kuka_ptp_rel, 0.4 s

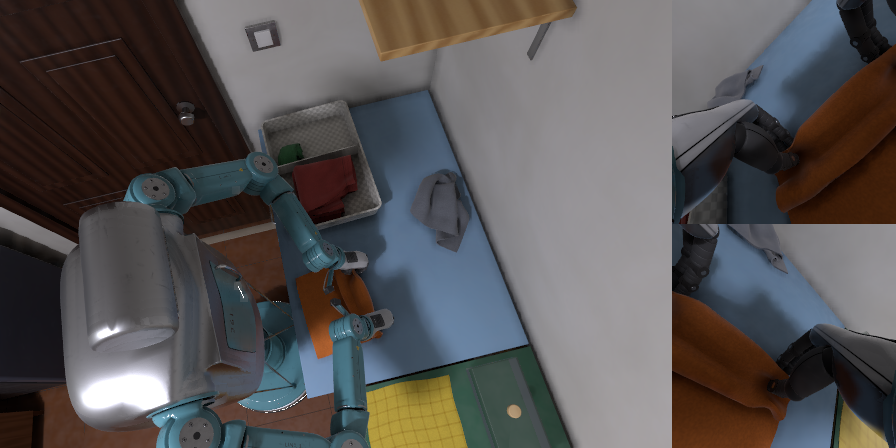R joints 59 31 -95 99 22 -68 86, 448 -106 823, -8 0 -100, 100 0 -8, 13, tips 15 27 125, 22 54 126, 4 54 126. L joints 54 24 -89 96 19 -73 84, 440 68 821, -9 0 -100, -100 0 9, 11, tips 15 -31 125, 21 -58 126, 4 -56 126. Torso joints 382. Base. Camera 367 -256 2044, 5 37 -93, 95 -32 -7

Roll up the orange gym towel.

R: PTP_REL {A1 -0.20, A2 0.13, A3 -0.04, A4 0.28, A5 -0.26, A6 -0.11, A7 0.17}
R: GRIP(0.6)
R: SET_thumb({thumb_x 0.4, thumb_y 8.8, thumb_z -2.3})
R: SET_index({index_x -0.3, index_y -4.7, index_z -1.8})
R: SET_middle({middle_x -0.2, middle_y -2.3, middle_z -1.7})
L: PTP_REL {A1 -0.14, A2 0.10, A3 -0.02, A4 0.35, A5 -0.18, A6 -0.21, A7 0.15}
L: GRIP(0.0)
L: SET_thumb({thumb_x 0.2, thumb_y -3.5, thumb_z -1.4})
L: SET_index({index_x 0.1, index_y 3.2, index_z -1.4})
L: SET_middle({middle_x -0.1, middle_y 1.6, middle_z -0.4})
